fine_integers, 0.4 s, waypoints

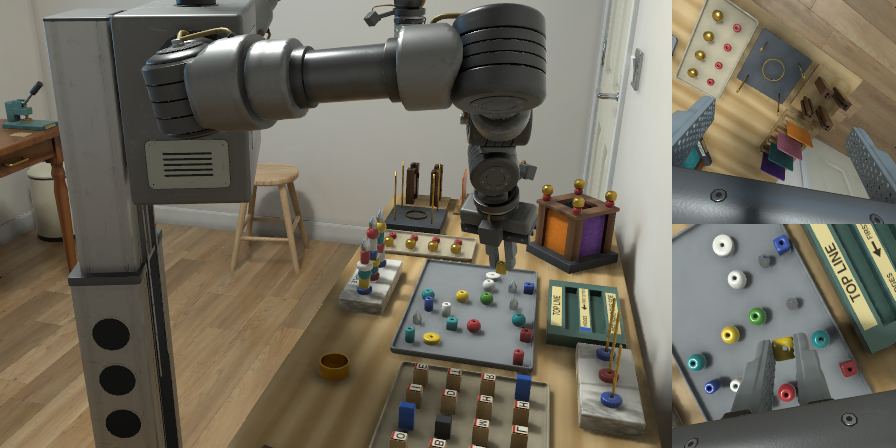R 539 -107 115, 24 33 -91, 81 -58 0, 17. L 447 380 334, 0 0 -100, 0 100 0, 110. Camera 200 -1146 592, 6 93 -36, 100 -6 0
53940,-10712,11454,-25806,-13247,-5532,1727,44725,37990,33359,17,31412,-6,11000

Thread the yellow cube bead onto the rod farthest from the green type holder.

56134,-17018,13209,-27945,-9369,-5999,1139,44713,37993,33374,20,31409,-2,11000
